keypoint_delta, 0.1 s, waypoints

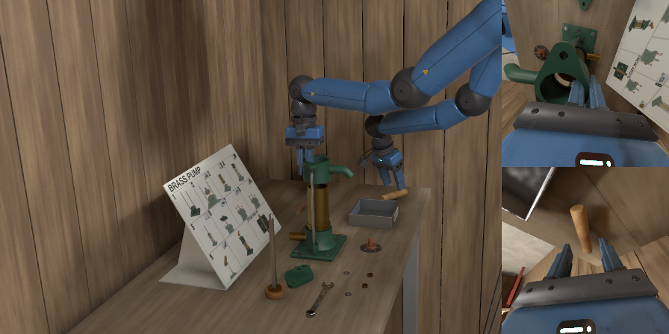R 433 650 1979, 29 94 19, -56 0 83, 52. L 121 489 1652, 0 100 0, -93 0 37, 11. Base. Camera 1497, -2 27 96, 100 6 0

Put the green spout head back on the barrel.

R501499501499501499499501499 L499500500513500495492499503 B499500500
